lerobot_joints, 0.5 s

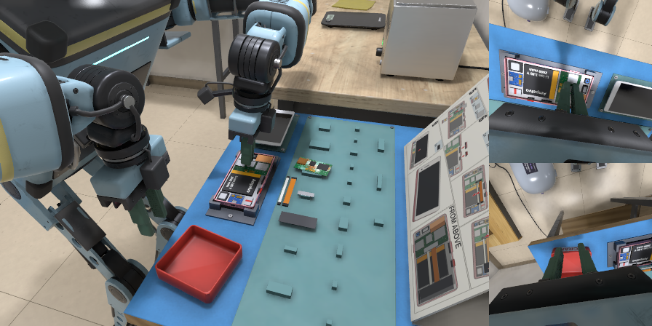R joints 148 54 -112 138 95 -77 73, 376 -208 69, 9 2 -100, -15 99 0, 29. L joints 127 21 -97 109 99 -83 95, 419 34 36, -9 -2 -100, -14 99 -1, 4. Torso joints 339. Base. Camera 689 -484 468, -37 70 -61, 89 45 -4
{"right_j1.pos": 147.8, "right_j2.pos": 53.8, "right_j3.pos": -112.5, "right_j4.pos": 138.0, "right_j5.pos": 94.5, "right_j6.pos": -76.5, "right_j7.pos": 72.9, "right_grip.pos": 26, "left_j1.pos": 127.2, "left_j2.pos": 20.8, "left_j3.pos": -96.9, "left_j4.pos": 109.1, "left_j5.pos": 98.6, "left_j6.pos": -82.8, "left_j7.pos": 95.4, "left_grip.pos": 4, "t1.pos": 339.3, "forward.pos": 0.0, "left.pos": 0.0, "turn_left.pos": 0.0}

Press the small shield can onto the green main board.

{"right_j1.pos": 147.7, "right_j2.pos": 53.8, "right_j3.pos": -112.5, "right_j4.pos": 137.8, "right_j5.pos": 94.5, "right_j6.pos": -76.5, "right_j7.pos": 72.7, "right_grip.pos": 27, "left_j1.pos": 125.6, "left_j2.pos": 20.7, "left_j3.pos": -97.8, "left_j4.pos": 108.8, "left_j5.pos": 96.9, "left_j6.pos": -81.9, "left_j7.pos": 95.3, "left_grip.pos": 7, "t1.pos": 339.2, "forward.pos": 0.0, "left.pos": 0.0, "turn_left.pos": 0.0}
